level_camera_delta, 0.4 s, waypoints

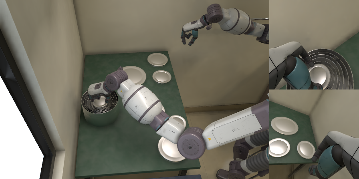R 344 928 1303, -1 100 0, -90 -1 43, 4, tips 21 41 153, 24 75 155, 8 54 93. L -191 1018 889, 1 99 13, 99 0 -11, 38, tips 22 -18 154, 21 -98 155, 9 -56 79. Base. Camera 1141, 0 72 69, 100 0 0

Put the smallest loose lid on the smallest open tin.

R500500500500500500501t501499500i500500500m500500500 L501507506487500501485t501475496i503525496m500500501 B500500500
